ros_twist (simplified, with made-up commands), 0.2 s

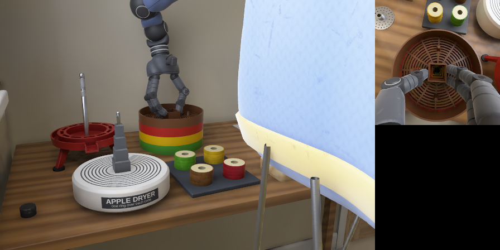R 896 -88 115, -34 -1 -94, -4 100 0, 39, tips 0 -32 177, 15 30 178, -15 30 178. Base. Camera -141 389 400, 85 -44 -28, -46 -89 0

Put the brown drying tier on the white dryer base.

twist: {linear: {x: 0.001, y: 0.001, z: 0.003}, angular: {x: 0.00, y: 0.00, z: 0.00}}
gripper: {position: 0.023}
thumb: {thumb_x: 0.000, thumb_y: 0.020, thumb_z: -0.005}
index: {index_x: 0.000, index_y: -0.014, index_z: -0.005}
middle: {middle_x: 0.000, middle_y: -0.014, middle_z: -0.005}
cmd_vel: {linear: {x: 0.000, y: 0.000}, angular: {z: 0.00}}
